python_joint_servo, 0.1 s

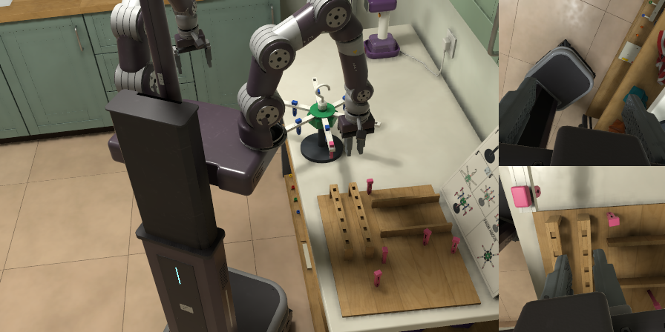R joints 49 14 37 117 3 13 -87, 243 -396 207, 1 1 -100, 56 -83 -1, 26. L joints 5 14 31 102 0 34 35, 412 220 273, 0 0 -100, 64 -77 0, 94. Torso joints 836. Base. Camera -1031 -707 1363, 65 34 -68, 40 -91 -7
right.servo_j([0.858, 0.248, 0.638, 2.034, 0.057, 0.226, -1.512])
right.gripper.move(0.026)
left.servo_j([0.090, 0.242, 0.534, 1.774, 0.005, 0.594, 0.604])
left.gripper.move(0.094)
torso.move(0.836)
base.move(0.000, 0.000, 0.000)

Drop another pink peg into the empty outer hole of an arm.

right.servo_j([1.041, 0.369, 0.627, 1.909, 0.008, 0.236, -1.735])
left.servo_j([0.089, 0.242, 0.535, 1.775, 0.003, 0.594, 0.605])
